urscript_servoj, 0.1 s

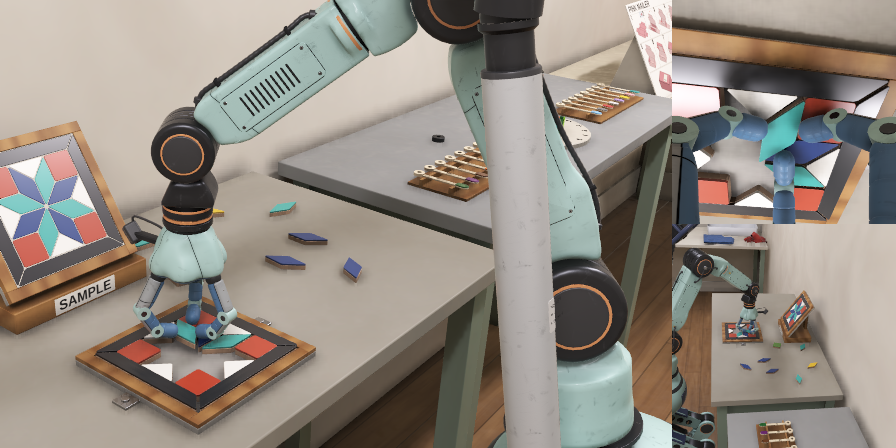R joints -33 10 109 -8 51 151, 361 230 19, 1 1 -100, -40 -92 -1, 27, tips 0 -23 132, 18 11 133, -17 10 132. Torso joints 123. Base. Camera -327 895 597, 53 -75 -40, -80 -59 5
servoj([-0.5721, 0.1667, 1.9031, -0.1429, 0.8899, 2.6341])
rq_move(207)
set_thumb([0.000, -0.023, 0.132])
set_index([0.018, 0.011, 0.133])
set_middle([-0.017, 0.010, 0.132])
set_torso([0.123])
set_base([0.000, 0.000, 0.0000])

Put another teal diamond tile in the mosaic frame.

servoj([-0.5720, 0.1681, 1.9045, -0.1433, 0.8874, 2.6346])
rq_move(202)
set_thumb([0.000, -0.025, 0.132])
set_index([0.020, 0.012, 0.133])
set_middle([-0.019, 0.011, 0.132])
